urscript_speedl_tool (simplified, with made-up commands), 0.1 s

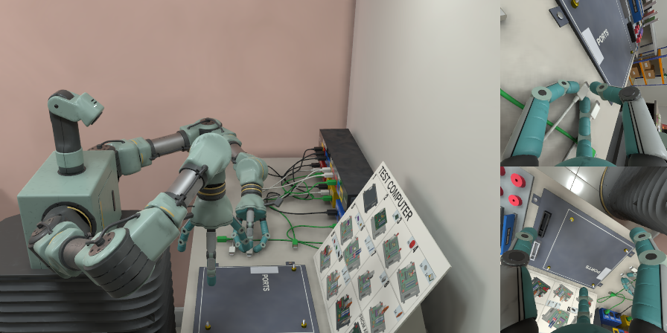R -81 641 960, 0 100 0, -2 0 100, 142, tips 0 -82 147, 71 41 147, -71 41 147. L -2 788 1225, -3 59 -81, -3 -81 -59, 20, tips 0 19 145, 16 -7 145, -16 -7 145. Base. Camera 805, 0 41 91, 100 0 0

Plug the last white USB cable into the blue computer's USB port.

right: speedl(in_tool([0.000, 0.000, 0.000, 0.00, 0.00, 0.00]), a=5)
right: rq_move(0)
right: set_thumb([0.000, 0.000, 0.000])
right: set_index([0.000, 0.000, 0.000])
right: set_middle([0.000, 0.000, 0.000])
left: speedl(in_tool([-0.003, -0.003, 0.002, 0.00, 0.00, 0.00]), a=5)
left: rq_move(255)
left: set_thumb([0.000, -0.063, -0.037])
left: set_index([-0.076, 0.045, -0.062])
left: set_middle([0.076, 0.044, -0.063])
set_base([0.000, 0.000, 0.00])
